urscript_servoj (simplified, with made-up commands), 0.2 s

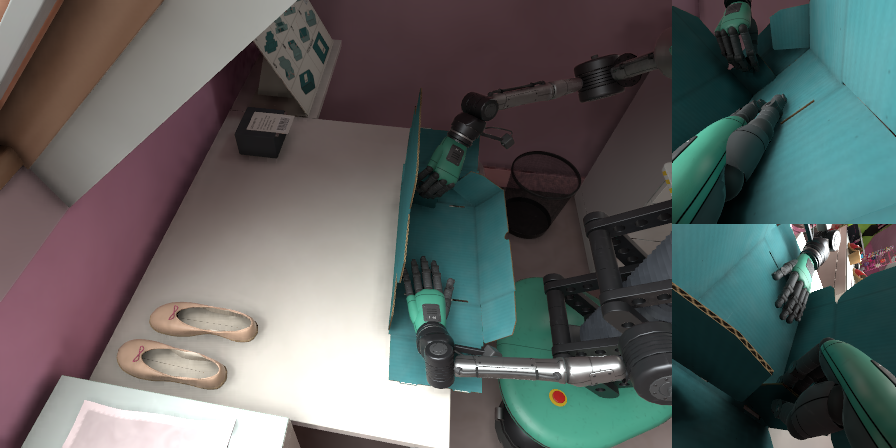R joints 30 38 -35 101 62 -55 -66, 523 -115 755, 45 -1 -89, 5 100 1, 0, tips 15 41 123, 21 53 125, 3 51 124, -12 51 120, -27 50 109. L joints 27 15 -6 59 80 -79 -99, 495 134 646, 7 -42 -90, -12 89 -43, 30, tips 58 -103 74, 26 -143 97, 4 -153 102, -18 -145 97, -40 -125 83. Torso joints 218. Base. Camera 595 624 1539, 13 -61 -78, -98 -18 -2
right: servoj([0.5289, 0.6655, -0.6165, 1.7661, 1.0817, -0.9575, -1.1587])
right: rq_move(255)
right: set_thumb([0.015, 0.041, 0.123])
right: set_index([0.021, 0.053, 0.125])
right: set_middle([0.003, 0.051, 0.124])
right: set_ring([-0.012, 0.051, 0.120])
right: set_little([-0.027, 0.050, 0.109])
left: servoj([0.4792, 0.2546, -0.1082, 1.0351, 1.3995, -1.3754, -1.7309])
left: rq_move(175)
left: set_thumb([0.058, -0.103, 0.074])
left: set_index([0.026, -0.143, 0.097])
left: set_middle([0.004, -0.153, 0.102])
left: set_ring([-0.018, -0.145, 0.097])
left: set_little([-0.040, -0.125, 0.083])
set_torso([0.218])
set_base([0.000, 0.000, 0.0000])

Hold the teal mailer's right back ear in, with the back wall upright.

right: servoj([0.5386, 0.6492, -0.6275, 1.7250, 1.0884, -0.9593, -1.1770])
right: set_thumb([0.020, 0.075, 0.103])
right: set_index([0.019, 0.032, 0.115])
right: set_middle([0.005, 0.042, 0.120])
right: set_ring([-0.012, 0.049, 0.119])
left: servoj([0.4845, 0.2589, -0.1358, 1.0257, 1.3484, -1.3524, -1.7153])
left: rq_move(216)
left: set_thumb([0.056, -0.104, 0.075])
left: set_index([0.027, -0.131, 0.108])
left: set_middle([0.006, -0.138, 0.116])
left: set_ring([-0.017, -0.144, 0.099])
set_torso([0.217])
set_base([0.000, 0.000, -0.0003])
